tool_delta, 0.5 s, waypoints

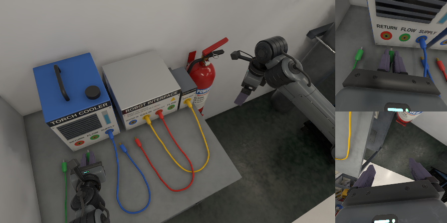R 324 624 470, -3 100 -1, 46 2 89, 94. L -237 729 236, -29 54 79, 94 1 34, 14. Base. Camera 774, 5 86 51, 100 -6 0

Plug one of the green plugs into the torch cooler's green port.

R499500500 L526541510510501492486
